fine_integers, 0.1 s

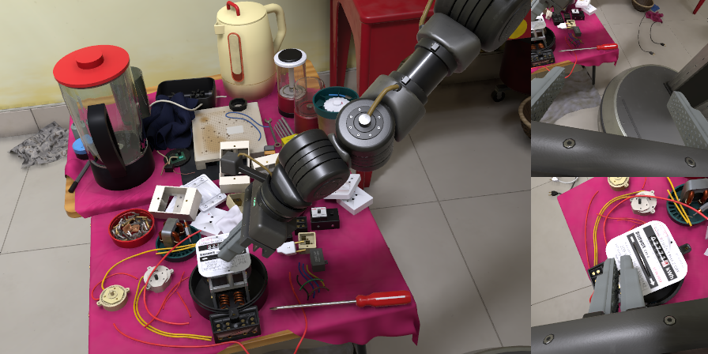R 433 -311 141, 64 -8 -77, -13 -99 0, 5. L 369 46 311, -45 -74 -49, -87 50 5, 110. Camera 371 296 808, -1 -75 -66, -99 8 -9
43345,-31144,14094,29059,-1820,10574,467,36862,4573,31063,10998,-18347,5782,11000

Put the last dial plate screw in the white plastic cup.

41806,-33784,15106,29074,-3067,10043,0,36849,4569,31070,11001,-18351,5782,11000
